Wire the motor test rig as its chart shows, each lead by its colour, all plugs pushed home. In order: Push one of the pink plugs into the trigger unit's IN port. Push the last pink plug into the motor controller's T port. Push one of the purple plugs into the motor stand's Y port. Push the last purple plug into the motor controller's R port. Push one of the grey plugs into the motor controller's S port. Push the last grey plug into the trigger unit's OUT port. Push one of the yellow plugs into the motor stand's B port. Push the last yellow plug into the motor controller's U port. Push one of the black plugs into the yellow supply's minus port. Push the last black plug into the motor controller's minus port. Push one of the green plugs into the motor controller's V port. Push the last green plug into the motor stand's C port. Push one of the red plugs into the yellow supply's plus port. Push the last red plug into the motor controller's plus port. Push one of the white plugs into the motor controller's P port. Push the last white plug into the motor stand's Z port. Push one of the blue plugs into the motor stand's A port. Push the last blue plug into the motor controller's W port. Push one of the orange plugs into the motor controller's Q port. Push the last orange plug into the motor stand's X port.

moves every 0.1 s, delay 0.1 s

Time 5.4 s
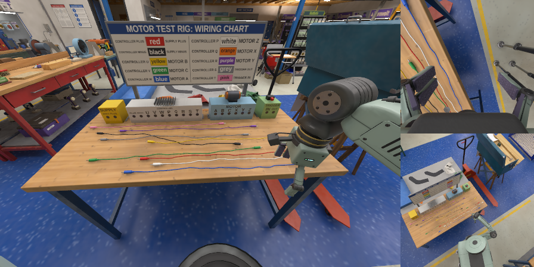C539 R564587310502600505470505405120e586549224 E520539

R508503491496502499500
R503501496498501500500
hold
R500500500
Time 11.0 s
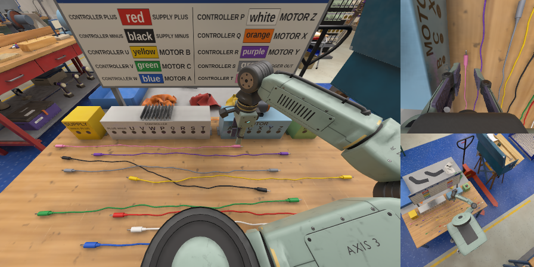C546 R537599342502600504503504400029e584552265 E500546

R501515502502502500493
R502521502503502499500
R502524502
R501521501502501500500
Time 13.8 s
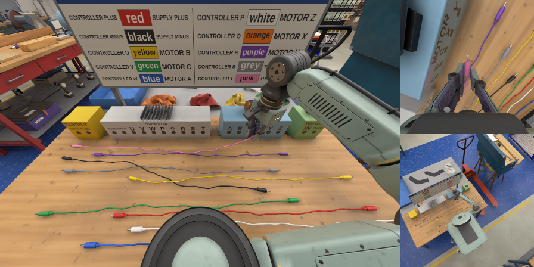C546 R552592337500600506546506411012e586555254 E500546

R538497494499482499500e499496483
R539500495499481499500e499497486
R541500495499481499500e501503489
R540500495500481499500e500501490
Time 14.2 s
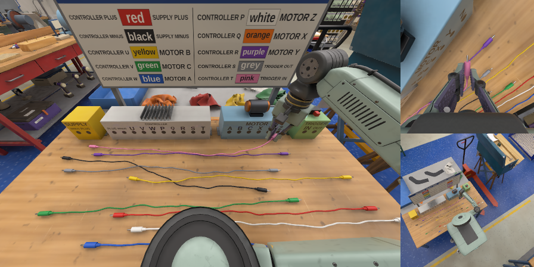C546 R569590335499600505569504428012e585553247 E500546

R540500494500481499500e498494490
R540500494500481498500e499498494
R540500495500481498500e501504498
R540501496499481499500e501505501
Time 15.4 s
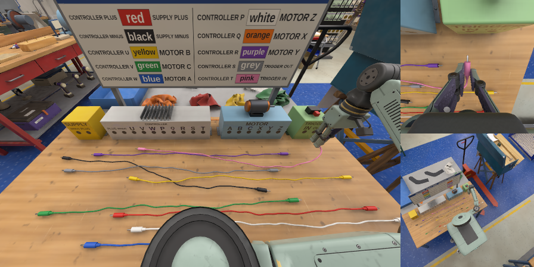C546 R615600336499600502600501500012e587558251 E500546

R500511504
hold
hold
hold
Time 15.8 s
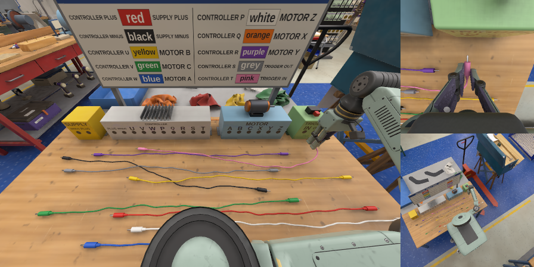C546 R615604337500600503600500501012e587561252 E500546

R501500513e499496515
R502500524500499500500e497495524
R501500521e498498523
R500500511500500499500
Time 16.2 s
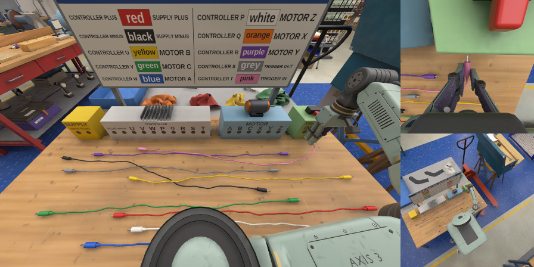C546 R616604344499600502600501502012e587560257 E500546

R500500507
R500500508
R500500510
R499500511
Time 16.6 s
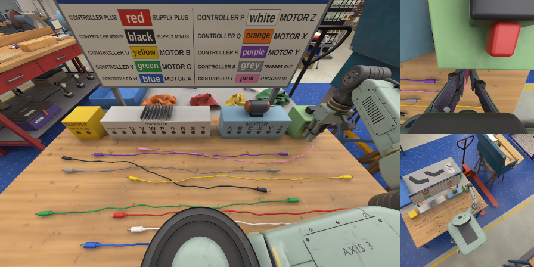C546 R616603347500600502600500501012e586560262 E500546

R499500512
R500500512
R500501511
R499501506
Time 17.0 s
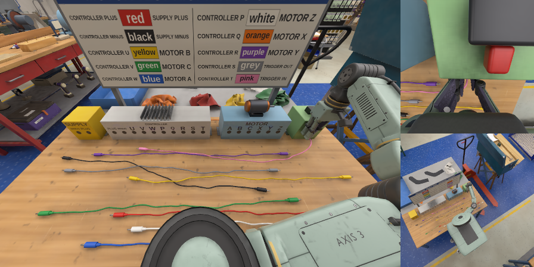C546 R616603350499600500600501501012e585560267 E500546

R499501503
R499500499
R499500499
R499500499
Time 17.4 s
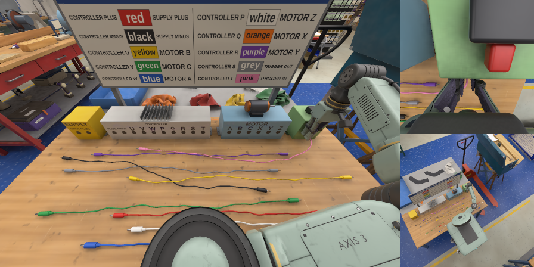C546 R616603349500600502600500501012e586560265 E500546

hold
hold
R499500499500499500516
hold
hold
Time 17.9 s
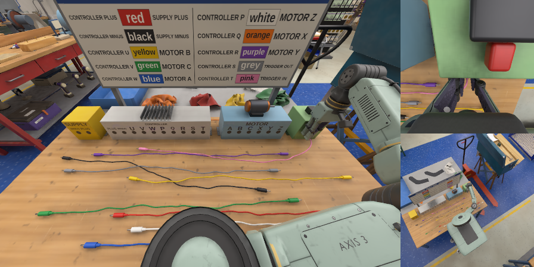C546 R616604349500600503600500501014e586560264 E500546

hold
hold
hold
R500494499
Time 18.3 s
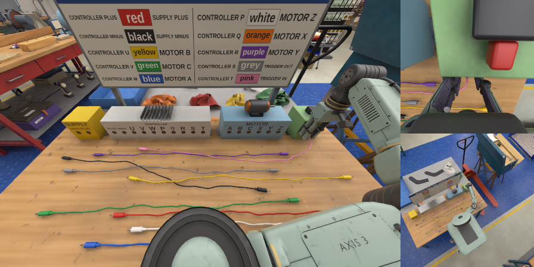C546 R616604349500600503600500502028e586560264 E500546

R500485496e498489498
R494478491500499500500
R483475484500496500500
R470479481500492500500
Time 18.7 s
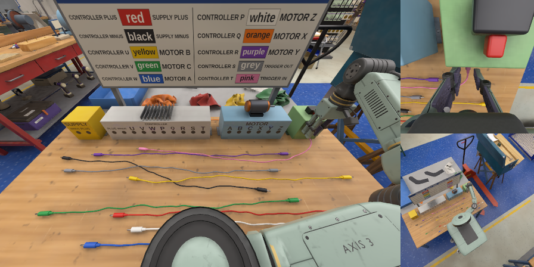C546 R615598347500600503600500503028e585557262 E500546

R459485482500489501500e500491474
R453491486499488501500
R449496492499487501500
R447499496499487501500e500499494
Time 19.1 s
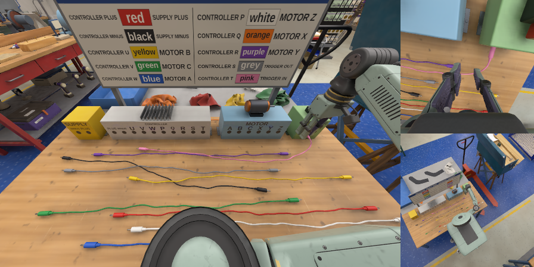C546 R598591340500600503599499517028e586553252 E500546

R447500499499488501500e499497499
R447500500500488501500e499497504
R446500500500488501500
R447500500499488501500
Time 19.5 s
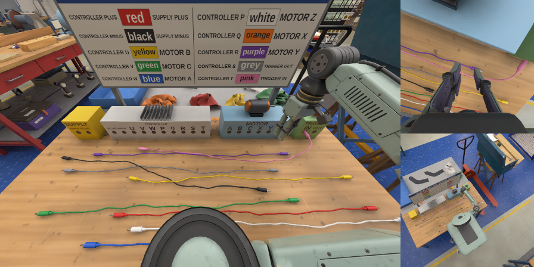C546 R575590339500600503594499535028e585552251 E500546

R447500500499488501500e498496514
R448500500500488501500e497495515
R446500500500488501500e497496519
R447500500500488501500e496496522
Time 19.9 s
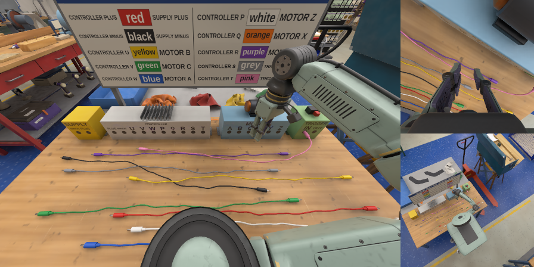C546 R552590339500600502586499552028e584551256 E500546

R447500500500488501500e494494525
R448500500500488501500e493494527
R448500500500488501500e491493529
R449500500499488501500e488492532
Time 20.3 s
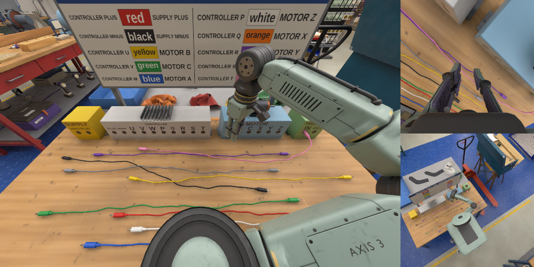C546 R528590339499600502575499567028e582548267 E500546

R448500500499488501500e486493534
R447500500500488500500e483492536
R448500499500488500500e481492536
R447500499500488501500e477492537
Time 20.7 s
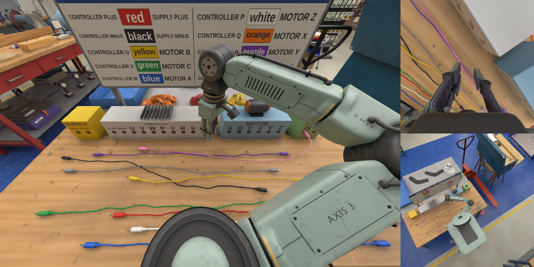C546 R505590339499600501561500579028e575544282 E500546

R448500500500488501500e477502541
R449500500500489501500e474510545
R447500500500488501500e468505543
R448501500500488500500e464496536
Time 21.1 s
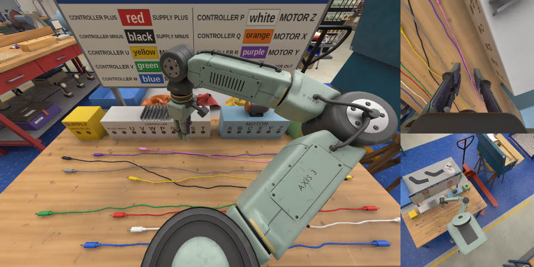C546 R482590338499600501546500589028e564544301 E500546

R448501500500488500500e461494533
R448502500501488501500e460499532
R448505500501488501500e458512535
R453510499500488501500e460518532
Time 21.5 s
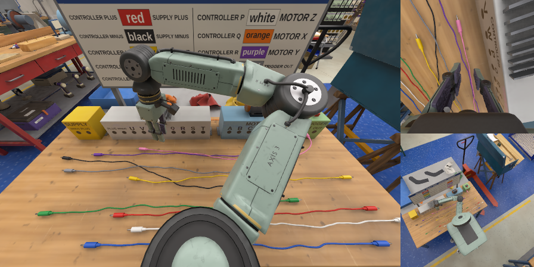C546 R459591338499600500529500596028e546542316 E500546

R460516499500490501500e466513523
R468517499500492501500e473509516
R478514499501494500500e482506510
R488509500501496500500e490503505
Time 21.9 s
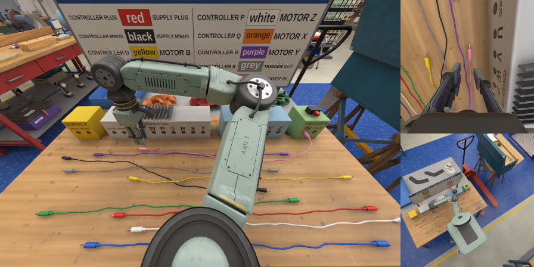C546 R441597338499600500513501599028e530548328 E500546

hold
R500500500500500501500
hold
hold
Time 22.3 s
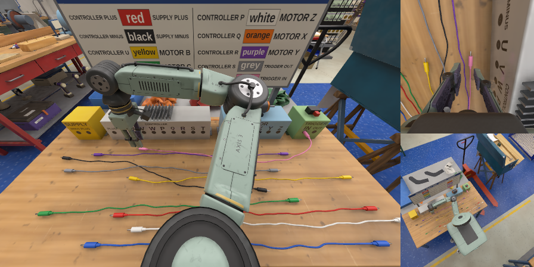C546 R438599338499600500510500599028e528549329 E500546

R500508502500500500497
R500516505500500501493
R501522506
R502524506
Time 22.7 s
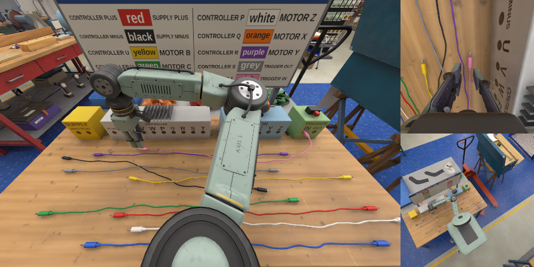C546 R438602339498600500510500599023e528551330 E500546

R501522504e503510502
R500518501e502506501
R500513500e502505501
R500509500e502505501
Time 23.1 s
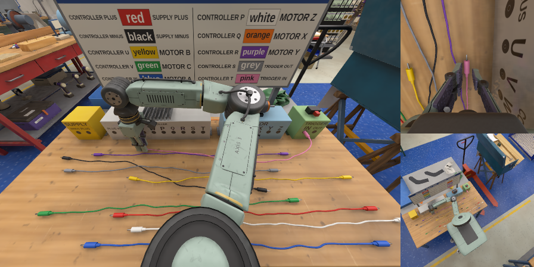C546 R438612341497600500510500599021e529555331 E500546

R500504500e501501500
hold
R500502500500500500479
hold
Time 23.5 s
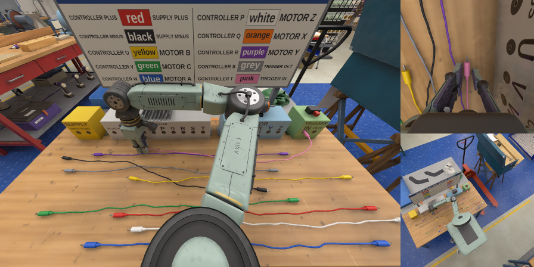C546 R438614341497600500510500599021e529556331 E500546

hold
hold
hold
hold
hold
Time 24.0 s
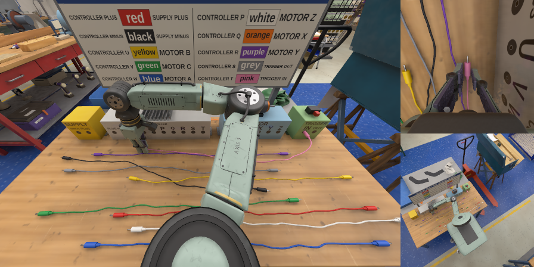C546 R438614340497600500510501599015e529556331 E500546

hold
hold
hold
hold
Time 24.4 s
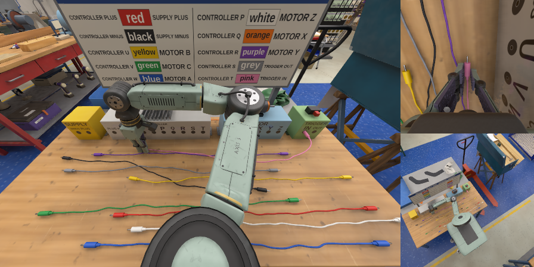C546 R438614340497600500510501599012e529556331 E500546

hold
R504492501501502500500
R508482501501504500500
R513473499500509500500
R517468497499514500500e515482488
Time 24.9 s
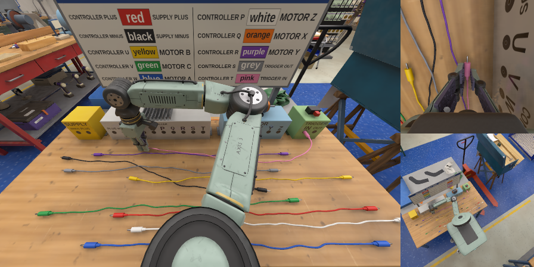C546 R440610340497600501513499599012e531555330 E500546

R520471497500516500500e517480485
R520476497500517500500e517483485
R521480497499517500500e517486485
R523483497499517499500
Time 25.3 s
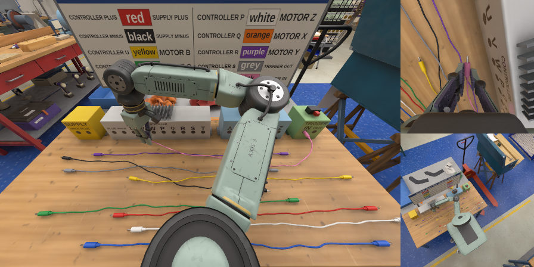C546 R448598339497600502536500593012e538547323 E500546

R526487497500518499500
R527490497500518500500
R528494497500518500500
R529497497499517500500
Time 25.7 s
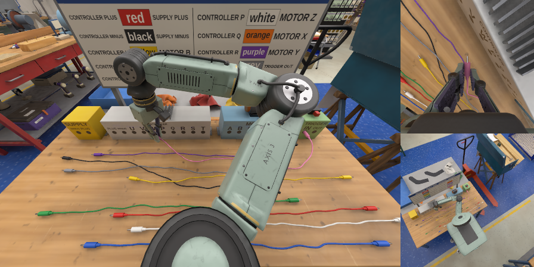C546 R459591338497600502560500580012e548543316 E500546

R530499497499517500500e523508484
R531499498500518499500e524512485
R532500497500518499500
R531500497499517500500
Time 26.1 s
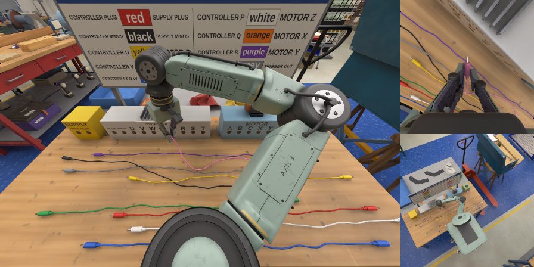C546 R472590336498600503579500561012e558545308 E500546

R531501497499517500500
R530501499500518499500
R529502500500518499500e516497475
R529504502500518499500e515497475
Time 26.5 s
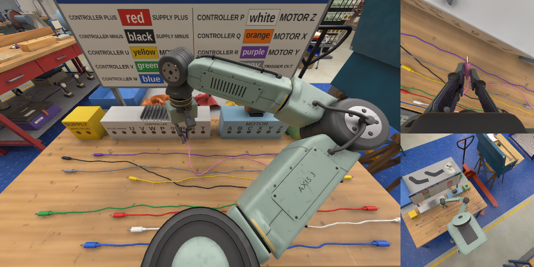C546 R486591335498600503593500537012e568547297 E500546

R527508506500517500500e512501480
R524511510500516500500
R519516512500515500500
R514521513500512500500
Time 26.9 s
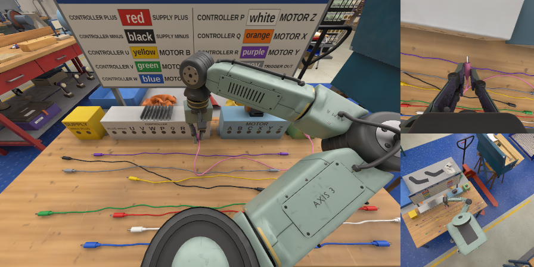C546 R498594338499600503599500512012e574547288 E500546

R508521511500507499500
R502516507
R500509503
hold
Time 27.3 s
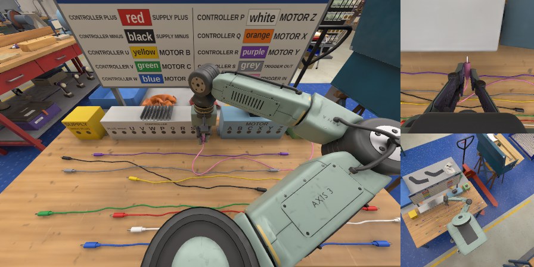C546 R502602342500600502600500499012e575550289 E500546

hold
hold
R500500506
R500500511
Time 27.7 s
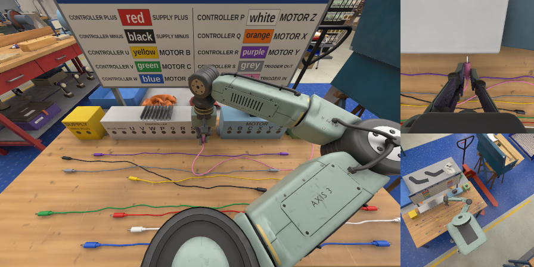C546 R502603343500600503600500500012e575551289 E500546

R500500512e496498506
R500500510e497498504
R500500509500499500500e497500505
R500500511e497501506
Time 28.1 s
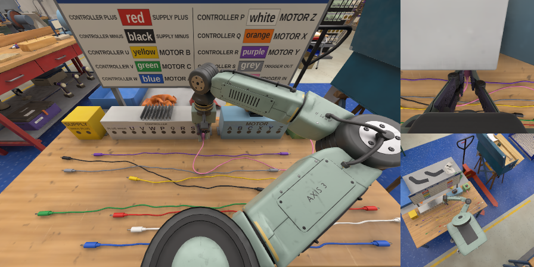C546 R502603347500600502600500500012e573550291 E500546

R500500512e497499505
R500500511
R500501510
R500501506
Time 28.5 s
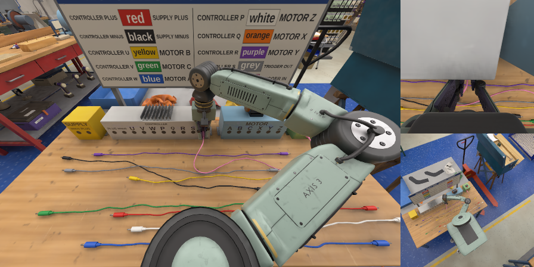C546 R502603350500600500600500501012e572550294 E500546

R500501502
R500500499
R500500498
hold
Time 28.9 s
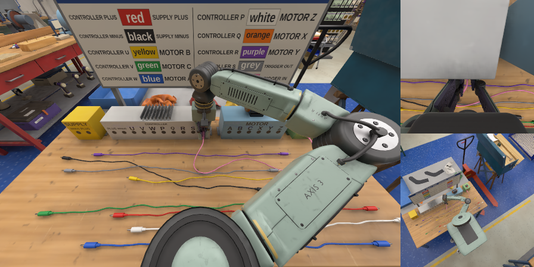C546 R502603350500600502600500501012e572550293 E500546

hold
R500500499500500500516
hold
hold
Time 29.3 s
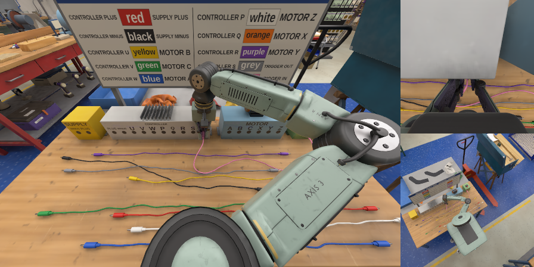C546 R502603350500600503600500501014e573551293 E500546

hold
hold
hold
R500494498
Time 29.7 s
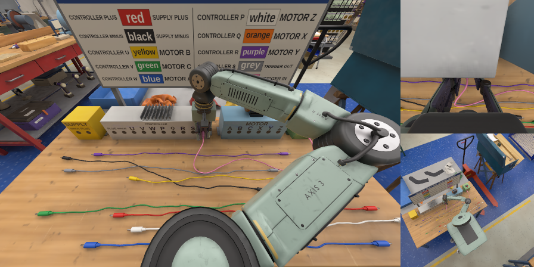C546 R502603349500600503600500501029e573551292 E500546

R500485495
R505478491500504500500
R514477486500509500500
R523482483500513500500
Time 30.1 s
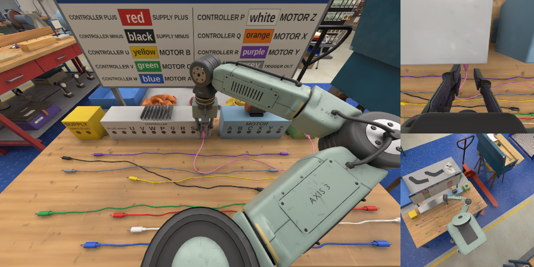C546 R504596346500600503600500496029e573548290 E500546

R527488483499517501500e511492468
R531493486499519500500e511493466
R533496490499518500500e510497469
R535498492499518500500
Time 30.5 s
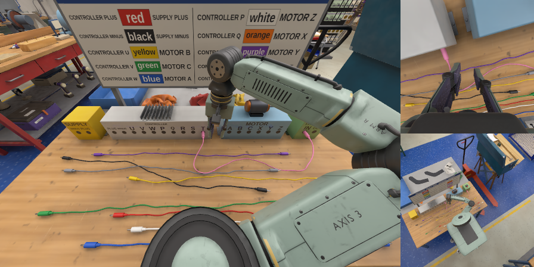C546 R516591340500600502596500471029e578545276 E500546

R535498495499518500500
R536499496500518500500
R536500497500518499500e504499476
R536500498499518499500e502496478
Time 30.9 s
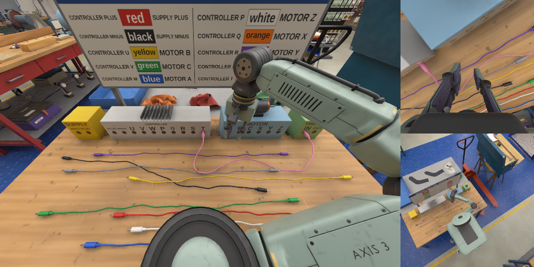C546 R532591337500600502584501445029e582546264 E500546

R536500498499518500500e502498480
R537500498500519500500e502500480
R537500497500519499500e501499481
R537500497500519499500e500498483
